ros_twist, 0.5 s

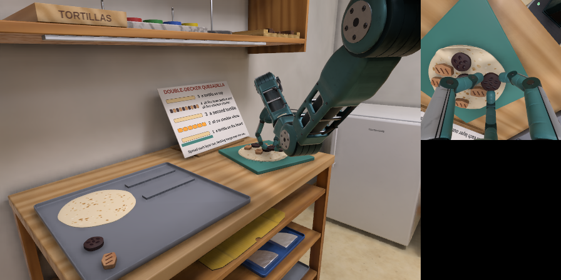R 435 -369 65, 0 0 -100, -1 100 0, 34, tips 0 -25 152, 22 13 152, -22 13 152. Base. Camera 13 546 384, 59 -76 -28, -79 -61 -3

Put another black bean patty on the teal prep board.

twist: {linear: {x: -0.001, y: -0.014, z: -0.047}, angular: {x: 0.01, y: 0.00, z: -0.03}}
gripper: {position: 0.020}
thumb: {thumb_x: 0.000, thumb_y: 0.000, thumb_z: 0.000}
index: {index_x: 0.000, index_y: 0.000, index_z: 0.000}
middle: {middle_x: 0.000, middle_y: 0.000, middle_z: 0.000}
cmd_vel: {linear: {x: 0.000, y: 0.000}, angular: {z: 0.000}}
